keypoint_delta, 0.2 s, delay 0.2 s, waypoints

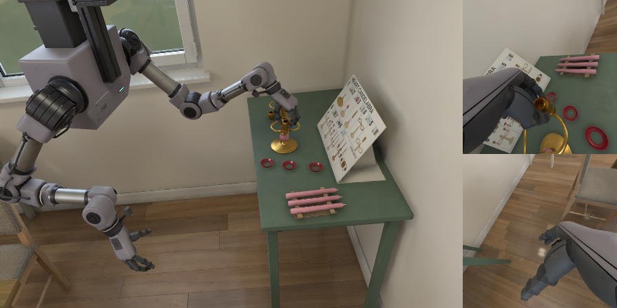R -376 963 737, 48 75 45, 5 49 -87, 96, tips 15 -12 123, 26 105 124, 5 106 125, -16 106 122, -40 102 103. L 138 818 1204, 0 100 1, -83 -1 55, 29, tips 15 -24 125, 22 -69 126, 5 -68 125, -12 -42 56, -27 -39 52. Base. Camera 1033, -6 62 78, 99 10 0

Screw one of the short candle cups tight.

R500500500501500499501500499t500500500i500500500r500500500 L500500501533500505466499491t501488498i499507499m500505499r500500500l500500500 B500500500
